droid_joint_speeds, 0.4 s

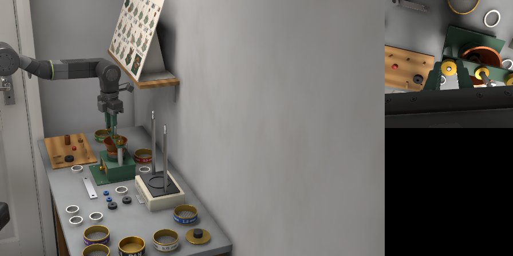R joints 49 36 58 0 85 -12, 388 -471 166, 0 0 -100, -60 -80 0, 25. Torso joints 273. Base. Camera -1303 -1129 989, 89 18 -42, 21 -98 2

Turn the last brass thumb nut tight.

[0.00, 0.00, 0.00, -0.01, -0.01, 2.10, 0.82, 0.000, 0.000, 0.000, 0.000]
